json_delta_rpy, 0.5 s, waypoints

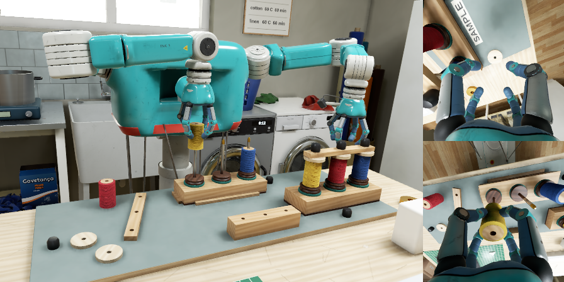R 336 -54 194, 0 -1 -100, 81 59 -1, 33, tips 0 -23 122, 22 0 123, 0 23 122, -24 0 122. L 380 410 155, -1 -1 -100, -94 -35 1, 60, tips 0 37 123, 37 0 123, 0 -36 123, -37 0 123. Base. Camera 1123 -358 422, -88 39 -28, 39 92 5

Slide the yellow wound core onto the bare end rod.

{"right": {"position": {"x": -1.5, "y": 0.8, "z": -60.1}, "rotation": {"roll": 0.4, "pitch": 0.0, "yaw": -0.1}, "grip": 0.14, "thumb": {"thumb_x": 0.0, "thumb_y": 14.4, "thumb_z": -7.0}, "index": {"index_x": -22.1, "index_y": 0.0, "index_z": -11.1}, "middle": {"middle_x": 0.0, "middle_y": -20.1, "middle_z": -10.1}, "ring": {"ring_x": 20.3, "ring_y": 0.0, "ring_z": -10.1}}, "left": {"position": {"x": -0.2, "y": -0.1, "z": 0.1}, "rotation": {"roll": 0.1, "pitch": 0.0, "yaw": -0.4}, "thumb": {"thumb_x": 0.0, "thumb_y": -0.5, "thumb_z": 0.3}, "index": {"index_x": -0.2, "index_y": 0.0, "index_z": -0.1}, "middle": {"middle_x": 0.0, "middle_y": -0.1, "middle_z": -0.1}, "ring": {"ring_x": -0.1, "ring_y": 0.0, "ring_z": -0.1}}, "base": {"forward": 0.2, "left": 0.0, "turn_left": 0.0}}
